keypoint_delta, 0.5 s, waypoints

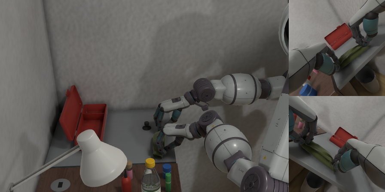R 43 1005 1583, -37 93 -3, -92 -37 -8, 0, tips 23 49 153, 31 66 155, 6 61 153. L 50 1007 1414, -37 92 10, 88 38 -27, 0, tips 24 -59 150, 30 -77 153, 6 -58 151. Base. Camera 1043, -2 47 88, 100 4 0

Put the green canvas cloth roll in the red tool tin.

R504489501531512502470487497t499482500i499519500m499523501 L503492500551522485451479515t496539504i500481502m500462504 B500500500
